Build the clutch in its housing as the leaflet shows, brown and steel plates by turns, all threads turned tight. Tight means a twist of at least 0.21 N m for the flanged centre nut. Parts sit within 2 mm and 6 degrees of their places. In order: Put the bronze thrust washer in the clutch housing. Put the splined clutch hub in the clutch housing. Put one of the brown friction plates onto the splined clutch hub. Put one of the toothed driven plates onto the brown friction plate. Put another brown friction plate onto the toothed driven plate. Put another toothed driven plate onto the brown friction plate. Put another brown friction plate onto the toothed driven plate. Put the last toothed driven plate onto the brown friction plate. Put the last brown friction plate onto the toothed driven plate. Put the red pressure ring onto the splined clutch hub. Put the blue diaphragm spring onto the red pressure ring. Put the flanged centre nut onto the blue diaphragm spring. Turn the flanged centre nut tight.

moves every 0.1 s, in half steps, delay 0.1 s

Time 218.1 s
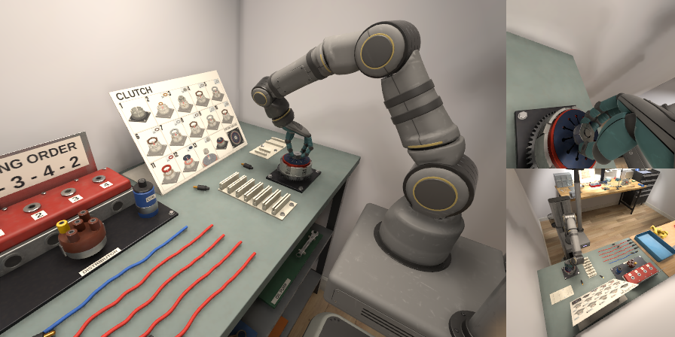C530 R540588430500600500600500497018t506525603i522554605m505557605e563507377

Rt517526489i496488495m500488495
hold
Rt517526489
Rt516527488i496486495m500487495
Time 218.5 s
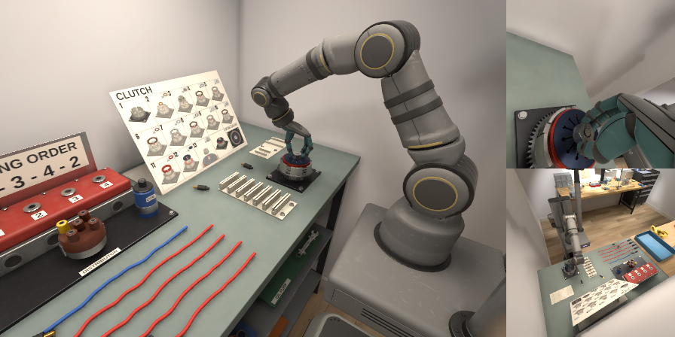C530 R540588430500600500600500497019t513525604i521555605m505557605e563508377

R502498498t504525489i497485495m500485494
Rt499524489m500485493
hold
Rt498524489
hold
Rt497524490i497487495m500486494
hold
Rt498512496i498493498m500493497
R502498496t501500500i501500500m500499500
Rt501499500i500501500m500501500
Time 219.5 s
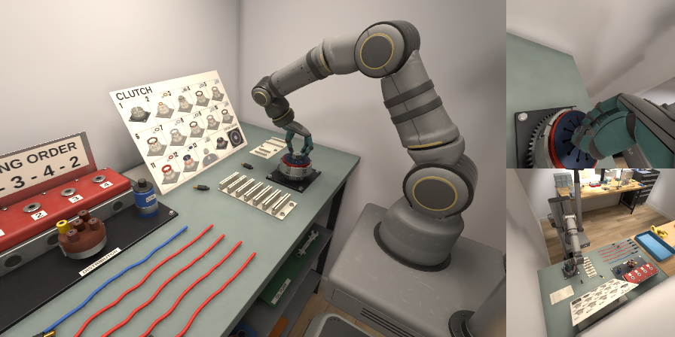C530 R540588430500600500600500497015t521527603i520554605m505556605e563507377

Rt500499500i500502500m500502500
Rt499499500i500502500m500502500
Rt499499500i500502500m500503500
Rt496492500i500507500m500506500
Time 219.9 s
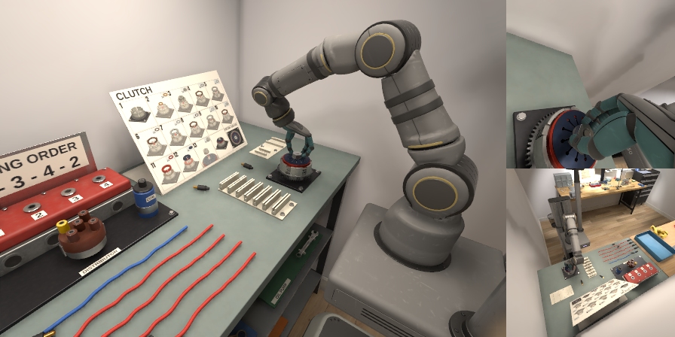C530 R541588430500600500600500497021t522524604i521557605m505558605e563507377

Rt492490500i499508500m501504500
Rt492492500i499505500
Rt495497500i499501500
hold
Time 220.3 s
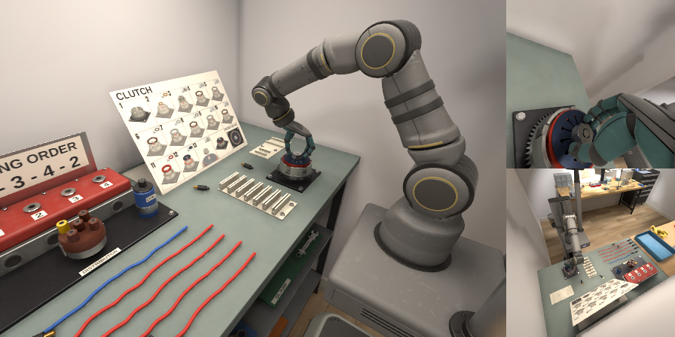C530 R541588430500600500600500497035t515516604i520564605m505563605e563507377

R498498500
R498498500500478500500
R500498500500438500500t499500500
R500500500500404500500
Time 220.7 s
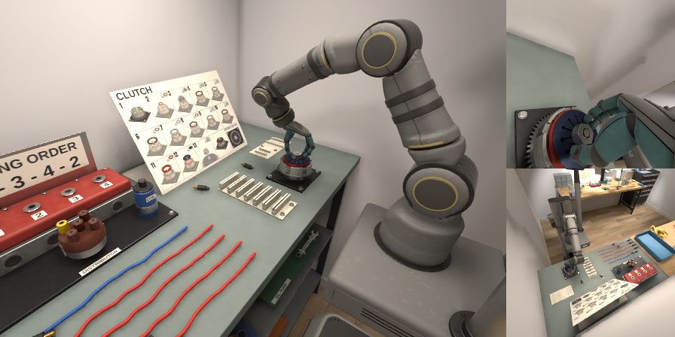C530 R540588430500600500600500504036t514515604i520564605m506563605e563507377

R500500500500388500500
R500500500500382500500
R500498500500382500500
R500498500500382500500t500505500i500495500m500495500
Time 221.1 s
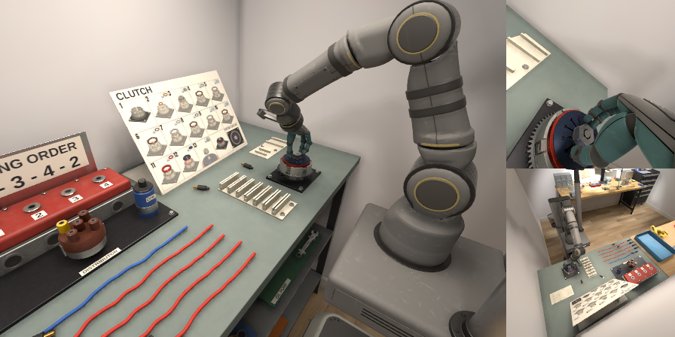C530 R540588430500600500574500567036t513515604i520564605m506563605e572500368

R500498500500384500500t500511500i500490500m500490500
R502500500500406500500t500511500i500489500m500490500
R500500500500444500500t500507499i500498499m500498499
Rt501518495i499495498m499494497
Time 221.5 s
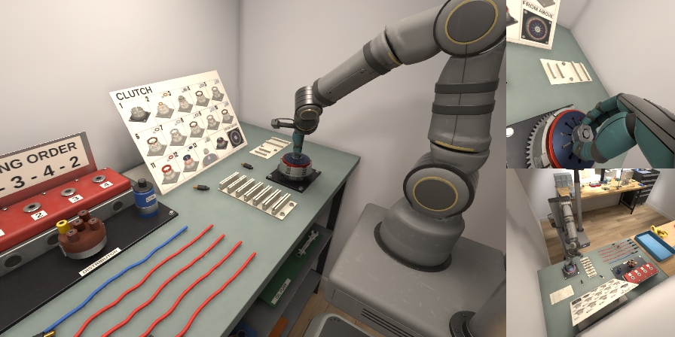C530 R541587430501600500517500599022t513521605i520556606m506556606e584496359

Rt503528488i498489495m499489494
R498500502500522502500t503528488i498487496m499487495
R498498504500562502500t504529487i498484495m500485494
R498498504500596500500
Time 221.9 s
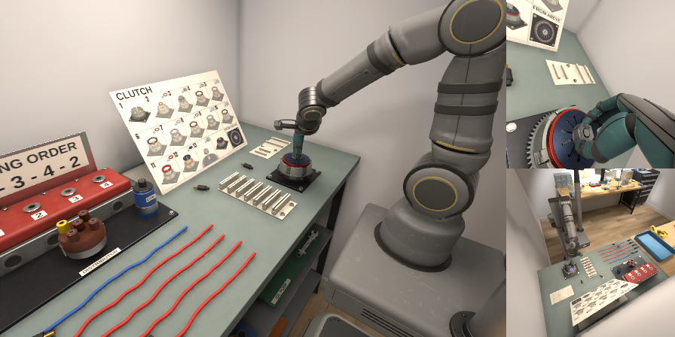C530 R541588429500600500519500598019t511525604i520556604m504556604e585495358

R498498504500616500500
R500498502500620500500t510529487
R500500502500622500500
R500498498500598500500t518527489i497489496
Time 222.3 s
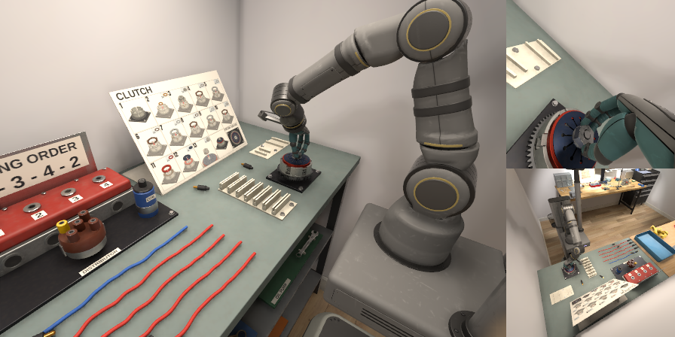C530 R541588430500600500577500564016t502526602i521553604m506555604e574499366

R500498498500558498500
Rt521525490i497490496m499486494
Rt522524491i497490497
Rt514525492i497489497m499485495
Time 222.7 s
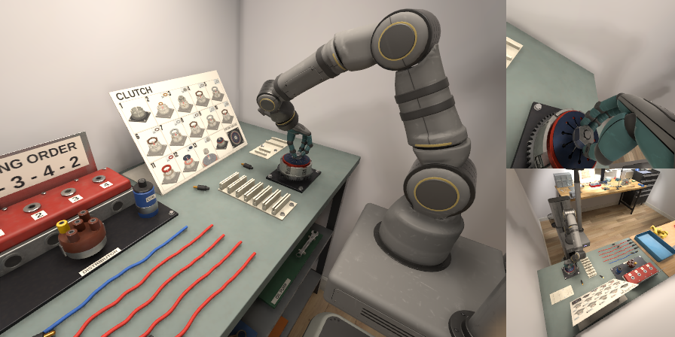C530 R541588430501600500594499535016t501526602i522553604m506556605e567503372

Rt514524492m499486495
Rt513520494i497491497m499488496
Rt511508499i498498499m499496498
Rt509494502i498507501m499505500
Rt508489502i499511501m499508500
Rt510487502i499510500m499508500
Rt510490501i499506500
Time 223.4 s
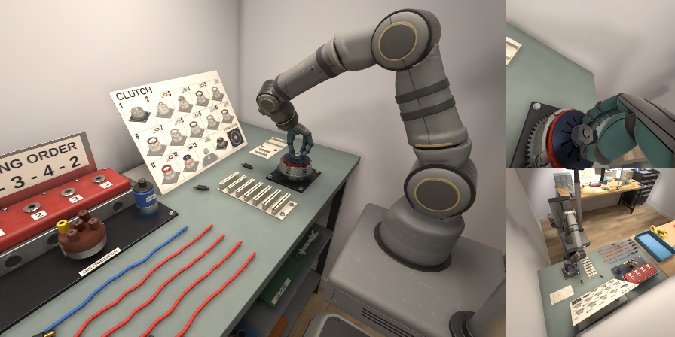C530 R541588430501600500594499534026t505521604i521560606m506560605e567503372

Rt506496500i499502500m500502500
Rt502500500
R500490502i500499500m500499500
R500474502
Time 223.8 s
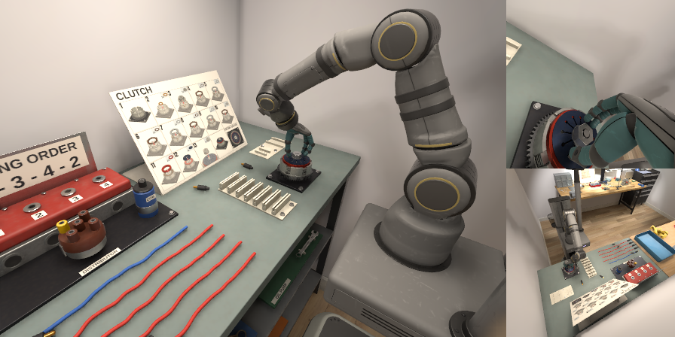C530 R541588430501600500594499534040t514513604i520565606m505565605e567503372

R504458496502500502500t500498500i500502500m500502500
R511448485506500506500t500498500i500502500m500502500
R522434468515500511500t500495500i500505500m500505500
R532418450523500516500t500494500i500506500m500506500
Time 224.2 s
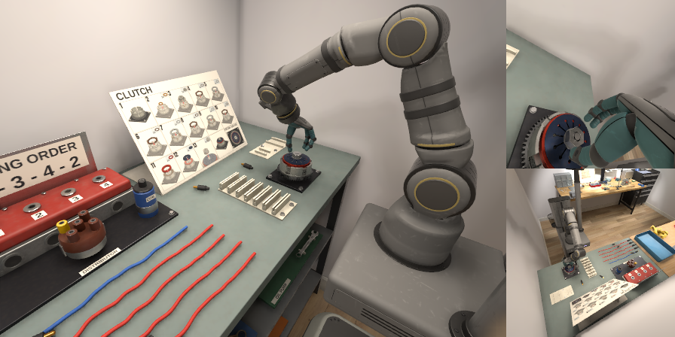C530 R541583429500600501594500534040t513513605i520566606m506566605e570501369

R538412441527500518500i500504500m500504500
R538420443527500516500t500493500i500506500m500506500
R529442458519500513500m500505500
hold
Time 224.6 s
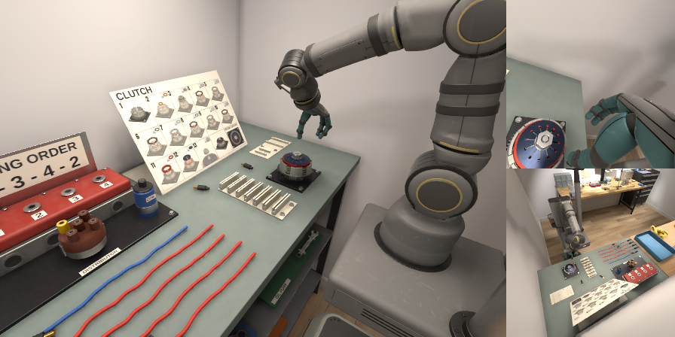C530 R547567420489598517594505534053t513507605i520572606m506572605e587495355

R506490494
hold
hold
hold
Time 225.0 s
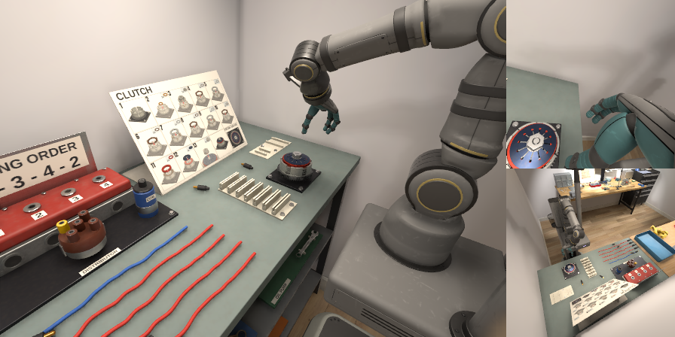C530 R549563417486597521594506535060t513503605i520575606m506576605e593495351

hold
R498500502
R496500502
hold
R498500502
R500500502502500500500
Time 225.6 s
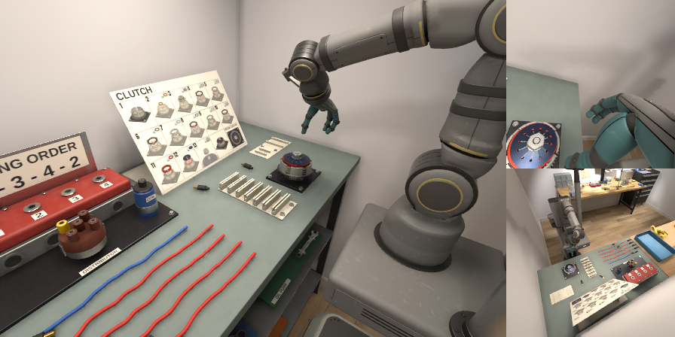C530 R549563417486597521594506535060t513503605i520575606m506576605e592495351

hold
hold
hold
hold
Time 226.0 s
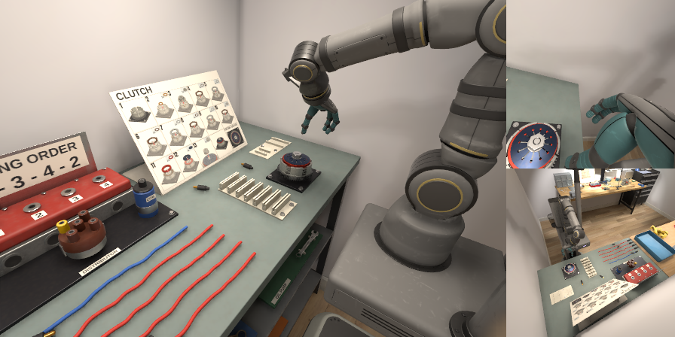C530 R549563417486597522594506535060t513503605i520575606m506576605e592495351

hold
hold
hold
hold
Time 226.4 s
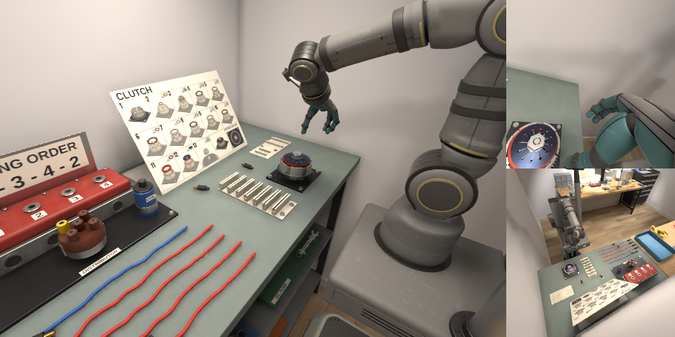C530 R549563417486597522594506535060t513503605i520575606m506576605e592495351

hold
hold
hold
hold
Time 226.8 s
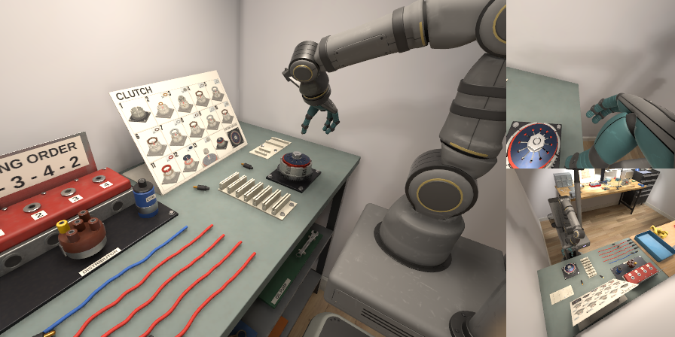C530 R549563417486597522594506535060t513503605i520575606m506576605e592495351

done
